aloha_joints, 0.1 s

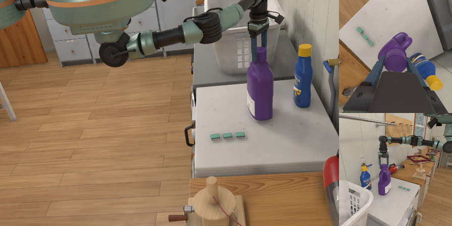R joints 3 96 -89 60 -86 94 96, 547 253 1130, 0 -1 -100, 62 78 0, 57. Torso joints 704. Camera 381 -1085 1777, -14 83 -55, 99 7 -14
[0.046, 1.671, -1.559, 1.051, -1.498, 1.632, 1.683, 0.71, 0.704]

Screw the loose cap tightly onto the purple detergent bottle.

[-0.076, 1.677, -1.556, 0.985, -1.496, 1.633, 1.865, 0.59, 0.705]
